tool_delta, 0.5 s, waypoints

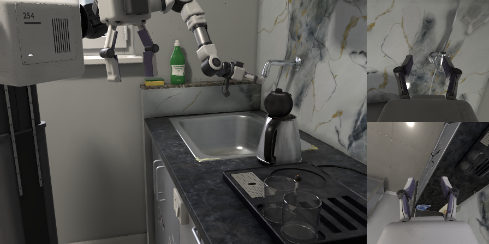R -86 80 601, 9 99 -6, 77 -3 64, 61. L 308 228 1475, 90 29 32, -32 -6 95, 69. Camera 470, 0 27 96, 100 1 0

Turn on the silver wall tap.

R500500500500500500499 L477543518488497495503
